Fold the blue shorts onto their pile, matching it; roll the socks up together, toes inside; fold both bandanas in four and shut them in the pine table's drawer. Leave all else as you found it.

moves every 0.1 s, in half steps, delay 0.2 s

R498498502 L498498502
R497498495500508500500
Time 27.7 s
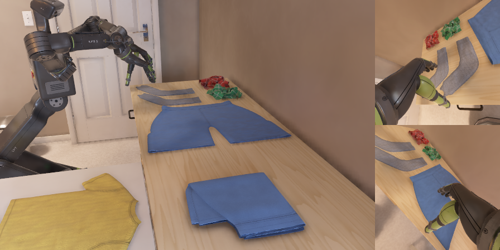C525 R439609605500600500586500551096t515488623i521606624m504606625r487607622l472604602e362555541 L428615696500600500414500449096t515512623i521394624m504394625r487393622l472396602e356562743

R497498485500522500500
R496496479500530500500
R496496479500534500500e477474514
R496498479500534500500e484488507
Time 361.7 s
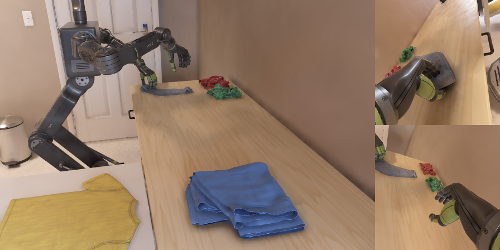C525 R482602640509598515553483583043t515518624i521576625m504576625r488576622l472578609e418573555 L429658746512599489430516570046t515484624i521422626m504423625r488422622l472420609e349587807

hold
L500502498t500489500i500511500m500511500r500511500l500511500
L501502496t500491499i499505499m500502499r500506500l500506500
L503500495t501478496i499511498m500505499r500506500l500505500
L503500496498500500500t503468489i499517495m500509497r500504500l500504500
L503500496t503469488i500518495m500510498
L503500496498500498500i500513496m500509498r500505500l500505500
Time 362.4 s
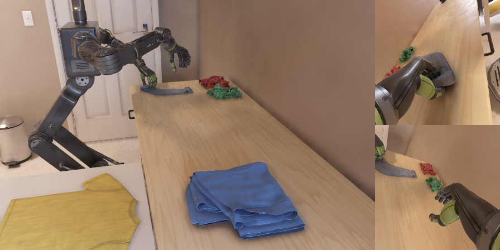C525 R482602640509598515553483583043t515518624i521576625m504576625r488576622l472578609e418573555 L430658745511599489430516570028t515472623i521430625m504428624r488429622l472427609e349588807

L503500495498498498500t501490496i500511497r500505500l500505500
L503500495496498497500t501495498i500509498m500504500r500505500l500505500
Lt500500501i500506500m500502501r500504500
Lt499502502i500504500r500503500l501503500
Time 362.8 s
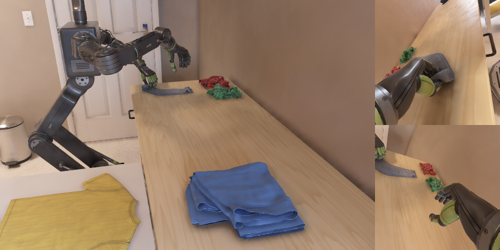C525 R482602640509598515553483583043t515518624i521576625m504576625r488576622l472578609e418573555 L431658744513598487430518569003t517455619i521438623m504437623r488435622l472433609e350589806

Lt499504502i500503500r500503500l501503500
Lt499504502i500502500m500501501r500503500l500503500
Lt499504502i499500500m500500501
Lt499504501r500502500l500502500
Lt500502501i500499500
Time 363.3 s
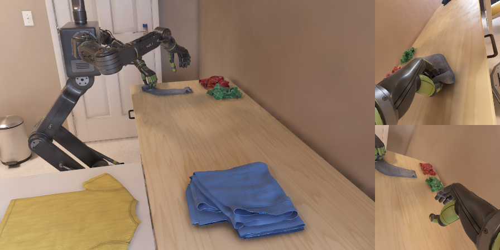C525 R482602640509598515553483583043t515518624i521576625m504576625r488576622l472578609e418573555 L431658744514598486430519569008t516462622i521440625m504439624r488441622l472439609e350589806

Lt500502501
hold
hold
Lr500501500
Lt500501500l500501500
hold
hold
Li500499501
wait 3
L501496494510502510500
L504492491520502521500
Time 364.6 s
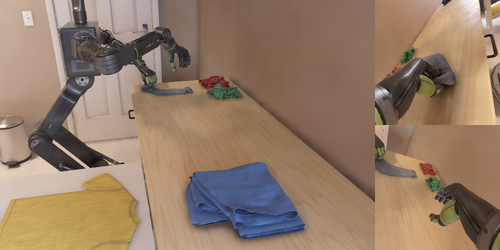C525 R482602640509598515553483583043t515518624i521576625m504576625r488576622l472578609e418573555 L431658744514598486430519569013t515467624i521439625m504439624r488443622l472442609e350589806

L508492491524500523500
L508492493526500524500
L506492493526502524500
L506492493526502524500
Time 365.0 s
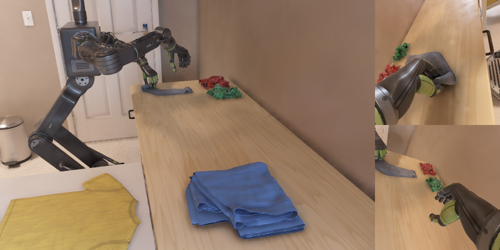C525 R482602640509598515553483583043t515518624i521576625m504576625r488576622l472578609e418573555 L432657743500600500429500571013t515467624i521439625m504439624r488443622l472442609e355593805

L506494493524500523500
L506494491524500523500
L504496493525500526500
L504496493525500526500
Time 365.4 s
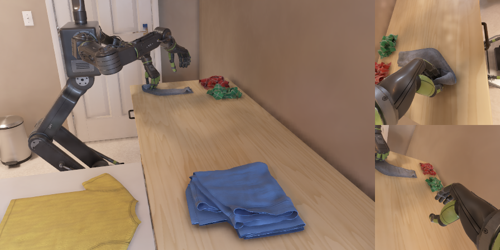C525 R482602640509598515553483583043t515518624i521576625m504576625r488576622l472578609e418573555 L433656742483597518432475569014t515467624i521439625m504439625r488443622l472442609e368600802

L506496493524500523500
L506494493524502523500
L506494493524502523500
L506496491526500524500
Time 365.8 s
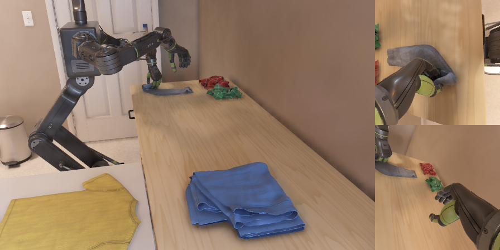C525 R482602640509598515553483583043t515518624i521576625m504576625r488576622l472578609e418573555 L433655741465587534438451562014t515467624i521439625m504438625r488443622l472442609e382604795

L506498491526500524500
L506496493522500521500e557492463
L503496496514500513500e535488479
hold
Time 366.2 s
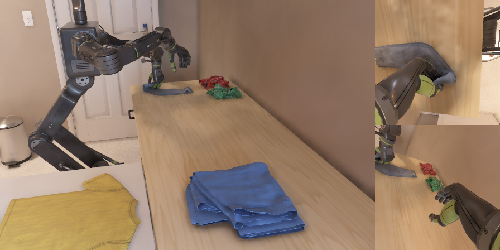C525 R482602640509598515553483583043t515518624i521576625m504576625r488576622l472578609e418573555 L434654740451572549449431551014t515467624i521439626m504438625r488443622l472442609e396606787

hold
hold
hold
L503496496490500490500
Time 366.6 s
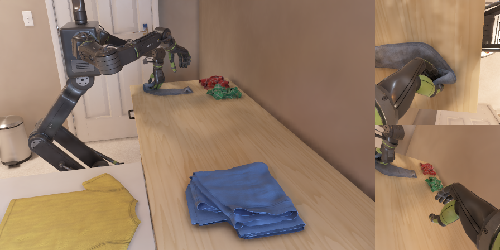C525 R482602640509598515553483583043t515518624i521576625m504576625r488576622l472578609e418573555 L435654740448568552452427548014t515467624i521439626m504438625r488443622l472442609e400604784

L506494493480500479500t500503500i500498500m500498501r500497500l500496500
L508494491476500477500t500507500i500493500m500493501r500491500l499490500
L510494490476500477500t500510500i500491500m500491500r500490499l501490500
L513496486476500477500r500491499l500489500
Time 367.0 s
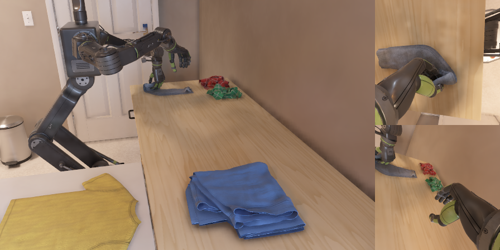C525 R482602640509598515553483583043t515518624i521576625m504576625r488576622l472578609e418573555 L436653739455577545446436555016t515469624i521437625m504437625r488442622l472440609e397604786

L513498486476500477500i500496500r500492500l500493500
L510498490476500477500
L508498491478500479500
L506500493480498479500
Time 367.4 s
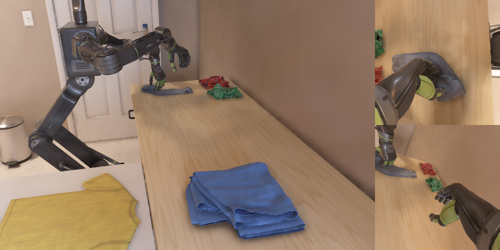C525 R482602640509598515553483583043t515518624i521576625m504576625r488576622l472578609e418573555 L440653735470590531436457564033t515477624i521429626m504429625r488430621l472427610e390605791

L505500495481498482500
L503500495483500482500
L503500496485500485500
L500500498490500490500
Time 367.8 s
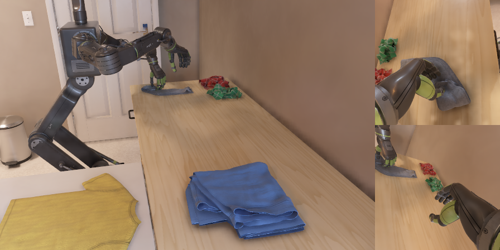C525 R482602640509598515553483583043t515518624i521576625m504576625r488576622l472578609e418573555 L442654733483597517431476569034t515478624i521429625m504429625r488428622l472427609e382605795

hold
hold
hold
L495484505493500494500t500505500i500495500m500495500r500495500l500495500
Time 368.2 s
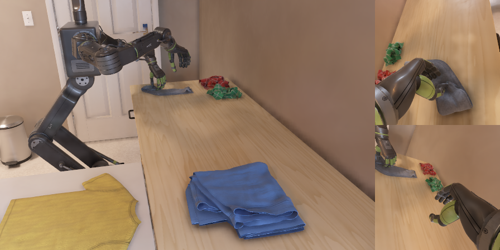C525 R482602640509598515553483583043t515518624i521576625m504576625r488576622l472578609e418573555 L443654732489599511430485570034t515478624i521429625m504429625r488428622l472427609e377605797

L487468512486500489500
L477470522483498484500
L469480530483498482500
L464490533485500485500
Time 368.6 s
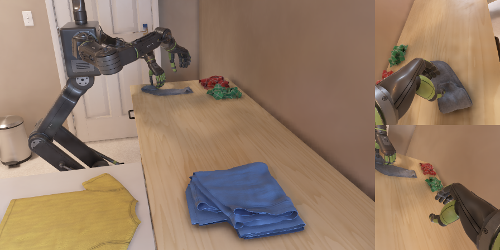C525 R482602640509598515553483583043t515518624i521576625m504576625r488576622l472578609e418573555 L441650734495600505430493571042t515482624i521424626m504425625r488424622l472422610e373603799

L466496534486500487500
L472506529490500490500
L474514525493500494500
L480520518495500497500
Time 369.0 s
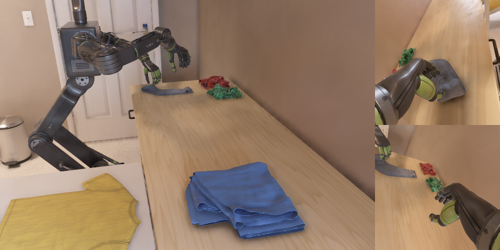C525 R482602640509598515553483583043t515518624i521576625m504576625r488576622l472578609e418573555 L435648740506600494429508570044t515482624i521424626m504424625r488423622l472422609e358594805

L485522513495500495500
L488522510
L490518508
L490514508
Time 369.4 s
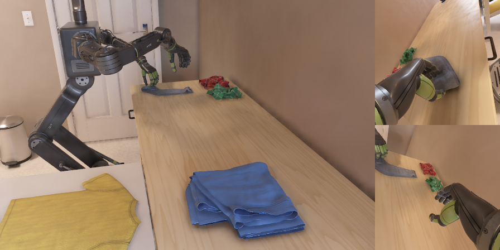C525 R482602640509598515553483583043t515518624i521576625m504576625r488576622l472578609e418573555 L431653744510599490430514570044t515482624i521424626m504424625r488423622l472422609e351589806

L488510510
L485504511
L485502511
L485500511
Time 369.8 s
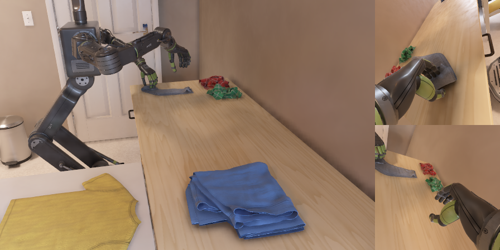C525 R482602640509598515553483583043t515518624i521576625m504576625r488576622l472578609e418573555 L430656745510599490430514570044t515482624i521424626m504424625r488423622l472422609e350588807

L487500512
L492498509
hold
hold
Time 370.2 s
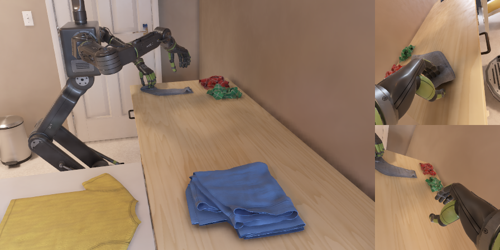C525 R482602640509598515553483583043t515518624i521576625m504576625r488576622l472578609e418573555 L427656748510599490430514570044t515482624i521424626m504424625r488423622l472422609e347585807

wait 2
L498504500
L498508498
L498506498
L498502500
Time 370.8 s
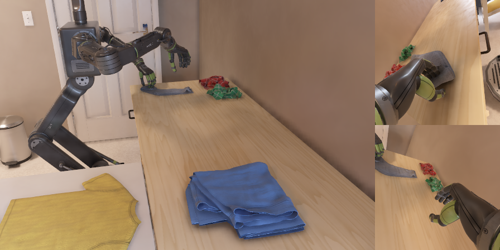C525 R482602640509598515553483583043t515518624i521576625m504576625r488576622l472578609e418573555 L427657748510599490430514570044t515482624i521424626m504424625r488423622l472422609e347585807

hold
hold
Lm500499501
hold
L498500500
hold
hold
L498502500
Lm501499500
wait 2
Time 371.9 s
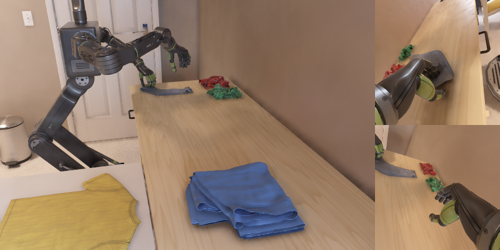C525 R482602640509598515553483583043t515518624i521576625m504576625r488576622l472578609e418573555 L427658748510599490430514570044t515483624i521424626m504424626r488423622l472422609e347585807

hold
L500500498t500495500i500505500m500505500r500505500l500504500
L501500496
L503500495498500498500i500505500m499505500r500505500l501504500
Lt500497500i500506500m499505500r500505500l501504500
L501500496498500498500t500497500i500506500m500505500r500505500l500504500
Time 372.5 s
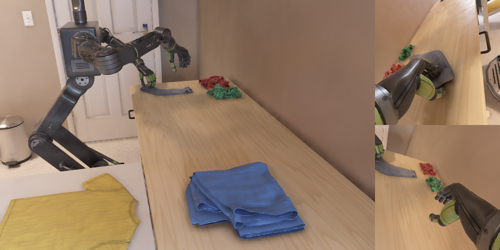C525 R482602640509598515553483583043t515518624i521576625m504576625r488576622l472578609e418573555 L427658747510599490430514570037t515479624i521427626m504427625r488427622l472425609e348586807

L503500496496500497500t500497500i500506500m500505500r500505500l500504500
L503500496t500497500i500506500m500505500r500505500l500505500
L503500496498500498500t500496500i500506500m500505500r500505500l500505500
L503500496496500497500i500507499m500505500r500505500l500506500
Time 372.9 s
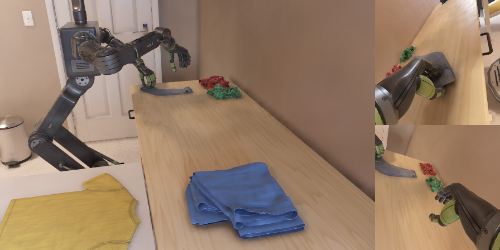C525 R482602640509598515553483583043t515518624i521576625m504576625r488576622l472578609e418573555 L428658747512598488430517570027t515476624i521433626m504433625r488433622l472430610e348586807

L501502496497500495500t500496500i500507499m500505500r500505500l500506500
L501500496497500495500t500496500i500506500m500505500r500505500l500506500
L501500496495500497500t500496500i500505500m500505500r500506500l500506500
L502502498495500497500t500496500i500506500m500505500r500506500l500506500
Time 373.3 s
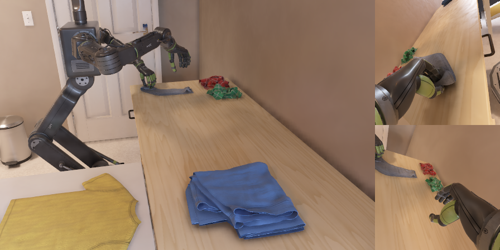C525 R482602640509598515553483583043t515518624i521576625m504576625r488576622l472578609e418573555 L429658745515598486431521569017t515472624i521440625m504439625r488439622l472438610e348587807

L503502496495500495500t500495500i500507500m500505500r500506500l500506500
Lt500495500i500507499m500505500r500506500l500506500
Lt500494500i500508498m500505500r500506499l500506500
L498500500t500493500m500506500r500506499l501505499
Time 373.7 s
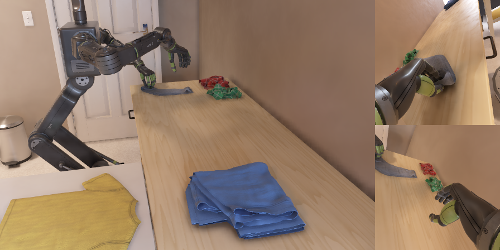C525 R482602640509598515553483583043t515518624i521576625m504576625r488576622l472578609e418573555 L430657745518597482431525568007t515468625i521447626m504444626r487447622l472445610e348587807

Lt500492499m500506499
Lt500497499m500507499
L498504500t501482494i499508497m501506497
Lt503468487i498515493m501509495
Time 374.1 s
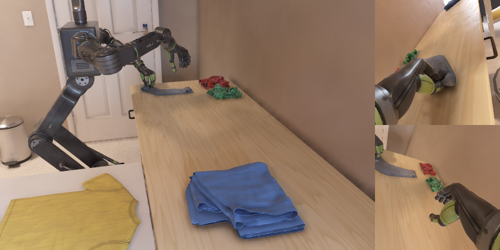C525 R482602640509598515553483583043t515518624i521576625m504576625r488576622l472578609e418573555 L430657745518597482432526568003t515467626i521450625m503449627r487453621l473451609e347587807

L498504502500500500500t505459480i497521490m501511493
Lt505460480
Lm502511494
hold
hold
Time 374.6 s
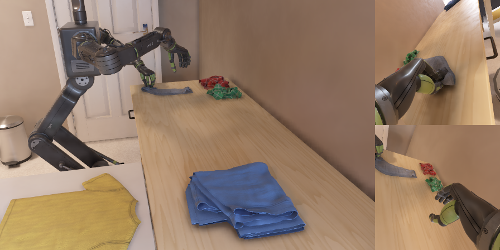C525 R482602640509598515553483583043t515518624i521576625m504576625r488576622l472578609e418573555 L430657745518597482432526568000t515463625i521449626m502450625r487453621l473451609e347587807

L500498500
L501492496508502510500
L506486493517502518500
L510480490520500521500
L512476490521498519500
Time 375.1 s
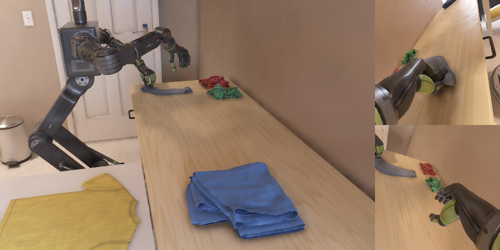C525 R482602640509598515553483583043t515518624i521576625m504576625r488576622l472578609e418573555 L430656744512598487431517570000t515462625i522449626m502451625r487453621l473451609e350588806

L513476488521500519500
L513476486520500521500
L513478486519500518500
L513478486517500516500
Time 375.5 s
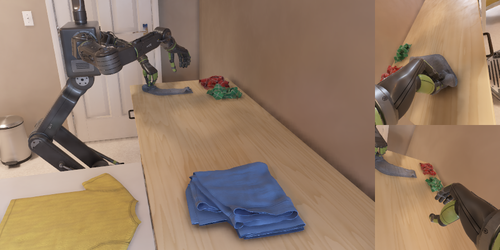C525 R482602640509598515553483583043t515518624i521576625m504576625r488576622l472578609e418573555 L432652743499600501430499571000t515462625i522449626m502451625r487453621l473451609e356593805

L512480484517500518500
L512482482519502518500
L514484482519502518500
L516486483521500519500
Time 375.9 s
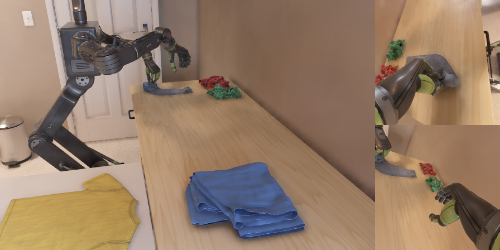C525 R482602640509598515553483583043t515518624i521576625m504576625r488576622l472578609e418573555 L435648740486598513431481569000t515462625i522449626m502451625r487453621l473451609e368599802

L515488485520500521500
L514490482520500521500
L512492482520500521500i497522489
L511494486521502519500
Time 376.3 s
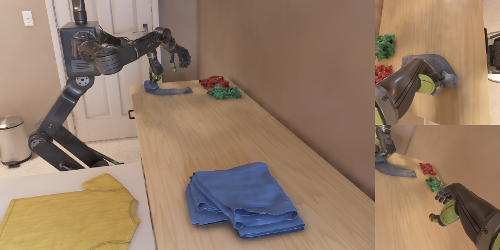C525 R482602640509598515553483583043t515518624i521576625m504576625r488576622l472578609e418573555 L438646737472592527435461565000t515462625i522449626m502451625r487453621l473451609e384602796

L506496493512502511500
L500498498505500503500
hold
hold
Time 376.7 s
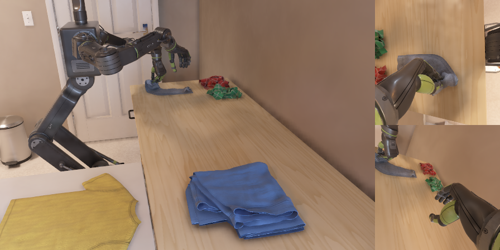C525 R482602640509598515553483583043t515518624i521576625m504576625r488576622l472578609e418573555 L440645735463585538440447560000t515461624i521449626m502451625r487453621l473451609e396603788

hold
hold
hold
hold
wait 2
